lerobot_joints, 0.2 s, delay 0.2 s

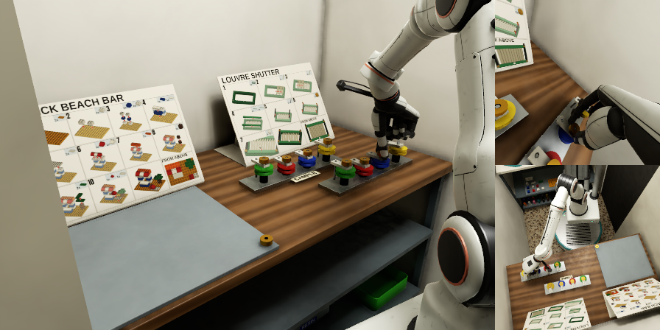R joints 27 23 98 -53 43 59, 614 -369 893, 0 -1 -100, 37 -93 1, 0, tips 6 52 177, 37 81 178, 9 63 99, -14 59 88, -31 58 80. Torso joints 427. Base. Camera -155 471 1330, 81 -41 -41, -45 -89 -1
{"j1.pos": 27.4, "j2.pos": 22.5, "j3.pos": 98.0, "j4.pos": -52.6, "j5.pos": 43.0, "j6.pos": 58.8, "grip.pos": 0, "thumb_x.pos": 5.9, "thumb_y.pos": 52.3, "thumb_z.pos": 176.9, "index_x.pos": 37.4, "index_y.pos": 81.2, "index_z.pos": 178.0, "middle_x.pos": 9.2, "middle_y.pos": 63.2, "middle_z.pos": 98.6, "ring_x.pos": -14.1, "ring_y.pos": 58.7, "ring_z.pos": 88.3, "little_x.pos": -30.5, "little_y.pos": 57.7, "little_z.pos": 79.8, "t1.pos": 427.4, "forward.pos": 0.0, "left.pos": 0.0, "turn_left.pos": 0.0}

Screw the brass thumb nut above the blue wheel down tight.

{"j1.pos": 27.4, "j2.pos": 22.6, "j3.pos": 98.0, "j4.pos": -52.6, "j5.pos": 43.0, "j6.pos": 58.8, "grip.pos": 0, "thumb_x.pos": 21.1, "thumb_y.pos": 57.6, "thumb_z.pos": 174.7, "index_x.pos": 27.1, "index_y.pos": 76.4, "index_z.pos": 175.2, "middle_x.pos": 9.2, "middle_y.pos": 63.1, "middle_z.pos": 98.2, "ring_x.pos": -14.2, "ring_y.pos": 58.7, "ring_z.pos": 87.8, "little_x.pos": -30.1, "little_y.pos": 57.7, "little_z.pos": 79.9, "t1.pos": 427.4, "forward.pos": -0.1, "left.pos": -0.2, "turn_left.pos": 0.0}
